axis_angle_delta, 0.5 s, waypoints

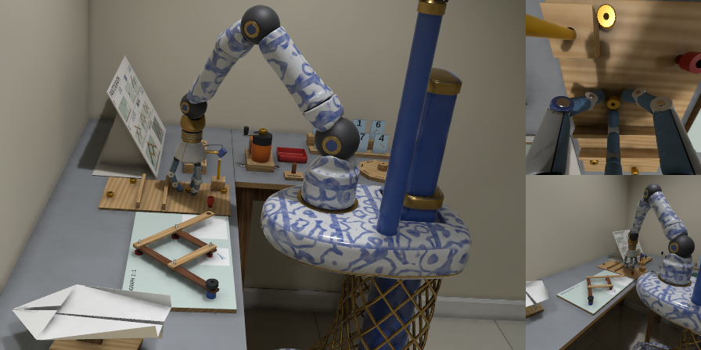R 419 -230 25, 0 0 -100, 48 87 0, 31, tips 0 -24 147, 20 11 147, -20 12 147. Base. Camera 420 1538 862, -11 -91 -40, -99 7 10

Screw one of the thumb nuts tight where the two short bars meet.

position: 0.0 0.0 0.0; gripper: 1.3; thumb: 0.0 0.9 0.0; index: -0.9 -0.4 0.0; middle: 0.9 -0.5 0.0
base: 0.0 0.0 0.0
